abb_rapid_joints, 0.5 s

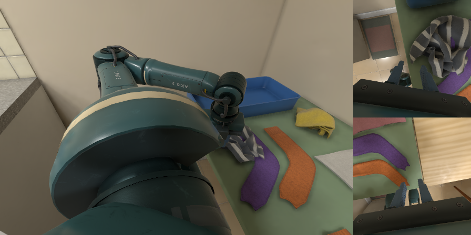R joints 105 51 -82 114 -73 104 -114, 388 -201 202, -1 0 -100, 0 -100 0, 30. L joints 89 102 -92 141 -102 91 -76, 264 403 62, 6 17 -98, 91 -40 -1, 42. Torso joints 303. Base. Head 75 38. Camera 52 83 444, 21 76 -62, 97 -26 0
T_ROB_R: MoveAbsJ [104.5,51.0,-81.9,114.1,-72.9,103.8,-114.0], vmax, fine, tool0;
T_ROB_R: g_MoveTo 29.6;
T_ROB_L: MoveAbsJ [88.8,102.4,-92.0,140.5,-102.3,91.2,-75.7], vmax, fine, tool0;
T_ROB_L: g_MoveTo 41.6;
Set_torso [303.3];
Set_base [0.0,0.0,0.0];
Set_head [74.9,38.1];

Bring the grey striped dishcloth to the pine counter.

T_ROB_L: MoveAbsJ [84.8,101.8,-95.8,138.1,-107.6,85.2,-76.0], vmax, fine, tool0;
Set_head [74.7,38.1];
